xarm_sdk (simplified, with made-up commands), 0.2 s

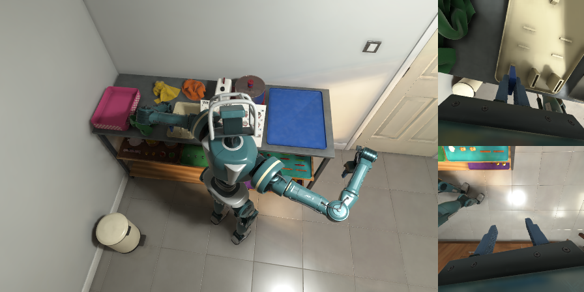R 409 -485 283, -1 1 -100, 76 -65 -1, 60. L 31 586 76, -2 0 -100, 62 -79 -1, 12. Base. Camera -463 -465 1578, 35 40 -85, 71 -71 -4
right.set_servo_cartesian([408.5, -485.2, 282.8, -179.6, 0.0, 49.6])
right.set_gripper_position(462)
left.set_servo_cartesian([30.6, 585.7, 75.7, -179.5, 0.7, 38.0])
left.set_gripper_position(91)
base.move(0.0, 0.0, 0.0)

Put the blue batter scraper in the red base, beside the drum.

right.set_servo_cartesian([408.8, -485.3, 282.8, -179.6, 0.0, 49.6])
left.set_servo_cartesian([30.5, 585.6, 75.6, -179.5, 0.7, 38.0])
left.set_gripper_position(0)
